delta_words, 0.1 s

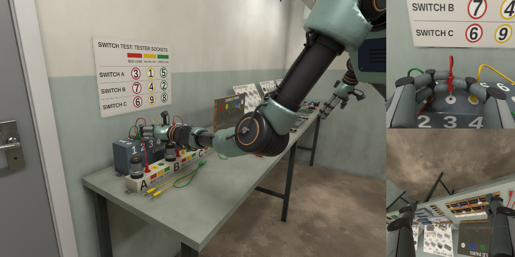R 639 196 999, -3 89 45, -87 19 -45, 126, tips 0 -75 146, 12 74 147, -12 74 147. L -200 251 888, -82 2 58, 58 4 81, 4, tips 0 11 129, 12 -10 131, -12 -10 130. Base. Camera 420, 0 28 96, 100 -1 0

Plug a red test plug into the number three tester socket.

R right 0 tipaway 0 L down 6 near 1 tipaway 0 close 4t500486491i500514491m500511493 B500500500
